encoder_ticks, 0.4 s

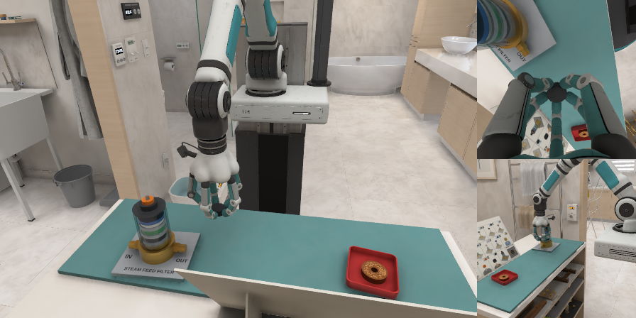R joints 4 31 105 0 43 -104, 585 -36 134, 1 0 -100, -17 99 0, 30, tips 0 -22 146, 22 -7 145, 13 19 146, -13 19 145, -22 -7 145. Torso joints 753. Base. Camera 1131 152 553, -86 -21 -46, -22 98 -4
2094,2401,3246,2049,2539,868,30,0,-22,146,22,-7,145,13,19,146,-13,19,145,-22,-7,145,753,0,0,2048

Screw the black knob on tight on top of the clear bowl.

2157,2366,3162,2051,2664,566,15,0,-9,139,4,-1,136,2,2,135,-2,3,135,-3,-1,135,753,0,0,2048
